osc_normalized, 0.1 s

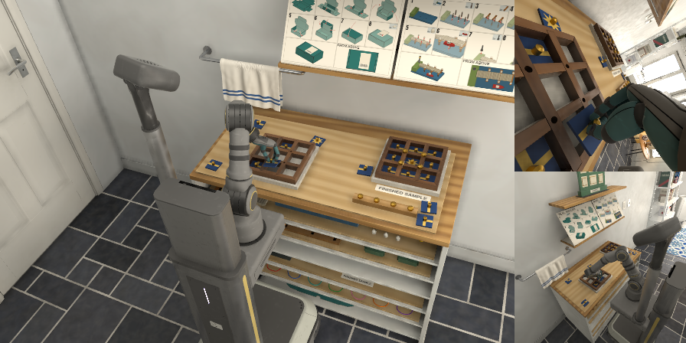R 395 47 85, -17 -17 -97, 28 -95 12, 6, tips 12 29 105, 18 47 106, 3 48 105. Base. Camera -837 -626 1341, 63 38 -68, 43 -90 -11

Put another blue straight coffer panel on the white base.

[0.000, 0.001, -0.014, -0.013, -0.010, 0.000, 1.00, 0.000, 0.000, 0.000, 0.000, 0.000, 0.000, 0.000, 0.000, 0.000, 0.000, 0.000, 0.000]
